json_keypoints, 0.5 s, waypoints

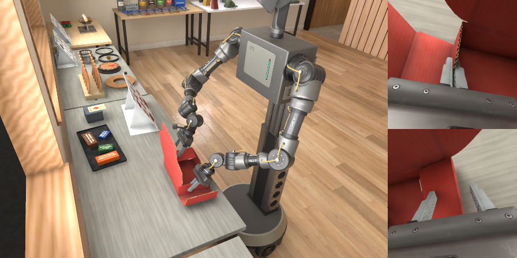R 521 -113 95, 50 -5 -86, -10 -100 0, 67. L 556 131 39, 69 -5 -72, -8 -100 0, 3. Base. Camera 1019 1047 1125, -38 -73 -57, -90 45 3
{"right": {"points": [460.9, -106.8, 198.4, 525.2, -69.5, 94.7, 516.7, -156.3, 94.8]}, "left": {"points": [472.5, 137.7, 125.3, 554.8, 119.9, 39.1, 556.6, 142.4, 39.1]}, "base": [0.0, 0.0, 0.000]}

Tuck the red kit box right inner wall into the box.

{"right": {"points": [462.7, -98.9, 164.5, 526.2, -70.3, 60.7, 519.3, -139.4, 60.8]}, "left": {"points": [470.8, 139.7, 118.7, 554.5, 121.9, 33.9, 556.3, 141.9, 33.8]}, "base": [-0.1, 0.0, -0.001]}
